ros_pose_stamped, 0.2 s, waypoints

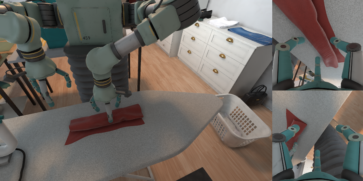R 379 -152 1021, 0 0 -100, -98 -20 0, 109, tips 0 -63 147, 54 32 147, -54 31 147. L 420 55 934, 0 0 -100, 98 22 0, 79, tips 0 47 147, 41 -24 147, -41 -23 146. Base. Camera 822 126 1394, -75 9 -66, 10 99 1
right_pose: {position: {x: 0.3795, y: -0.1516, z: 1.0210}, orientation: {x: 0.776, y: -0.631, z: -0.002, w: 0.001}}
right_gripper: {position: 0.1094}
right_thumb: {thumb_x: 0.0000, thumb_y: -0.0629, thumb_z: 0.1471}
right_index: {index_x: 0.0541, index_y: 0.0317, index_z: 0.1469}
right_middle: {middle_x: -0.0543, middle_y: 0.0311, middle_z: 0.1468}
left_pose: {position: {x: 0.4201, y: 0.0550, z: 0.9343}, orientation: {x: -0.624, y: -0.782, z: -0.002, w: 0.000}}
left_gripper: {position: 0.0788}
left_thumb: {thumb_x: 0.0000, thumb_y: 0.0472, thumb_z: 0.1467}
left_index: {index_x: 0.0414, index_y: -0.0239, index_z: 0.1465}
left_middle: {middle_x: -0.0409, middle_y: -0.0235, middle_z: 0.1464}
base: {forward: 0.0000, left: 0.0000, turn_left: 0.000}

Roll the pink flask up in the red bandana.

right_pose: {position: {x: 0.3797, y: -0.1517, z: 1.0209}, orientation: {x: 0.776, y: -0.631, z: -0.002, w: 0.002}}
right_gripper: {position: 0.1098}
right_thumb: {thumb_x: 0.0000, thumb_y: -0.0624, thumb_z: 0.1470}
right_index: {index_x: 0.0538, index_y: 0.0315, index_z: 0.1468}
right_middle: {middle_x: -0.0541, middle_y: 0.0312, middle_z: 0.1467}
left_pose: {position: {x: 0.4206, y: 0.0549, z: 0.9141}, orientation: {x: -0.624, y: -0.782, z: -0.002, w: 0.000}}
left_gripper: {position: 0.0560}
left_thumb: {thumb_x: 0.0000, thumb_y: 0.0361, thumb_z: 0.1467}
left_index: {index_x: 0.0321, index_y: -0.0183, index_z: 0.1465}
left_middle: {middle_x: -0.0316, middle_y: -0.0178, middle_z: 0.1463}
base: {forward: 0.0001, left: 0.0001, turn_left: 0.000}
